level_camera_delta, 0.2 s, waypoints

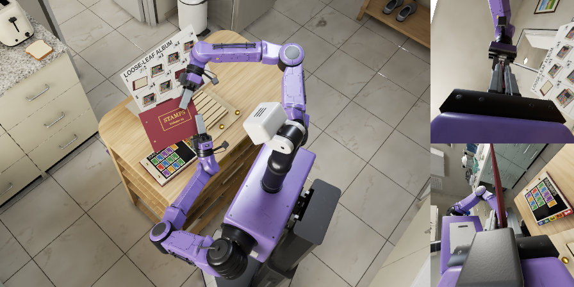R -88 1146 824, -33 50 -80, -34 73 60, 24. L -27 1192 800, -20 -67 71, -33 73 60, 8. Base. Camera 1453, 3 87 50, 100 -3 0

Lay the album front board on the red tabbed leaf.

R509486523 L500500500500500500492 B500500500
